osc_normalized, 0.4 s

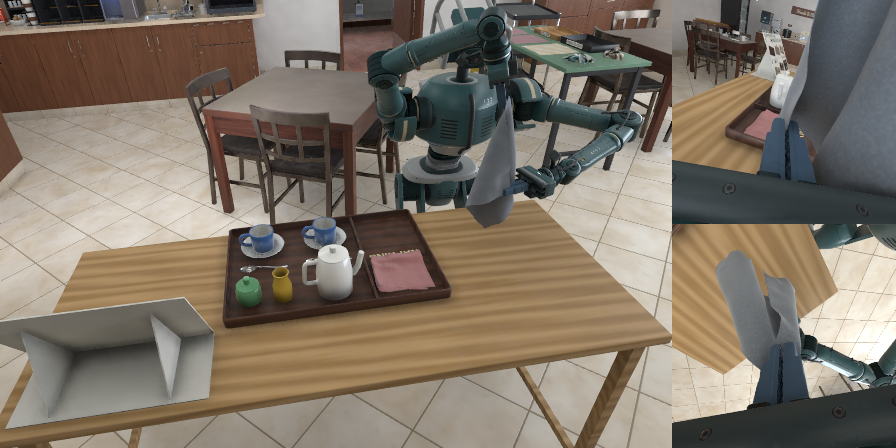R 399 -29 453, -7 31 -95, -93 34 18, 2. L 452 0 215, 23 -97 -7, -97 -24 1, 2. Base. Camera 1495 -584 863, -83 8 -56, 12 99 -4

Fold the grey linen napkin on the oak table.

[-0.027, -0.093, -0.035, -0.089, -0.044, 0.085, 0.94, -0.036, 0.174, 0.064, 0.203, 0.056, -0.023, 0.94, 0.000, 0.000, 0.000]
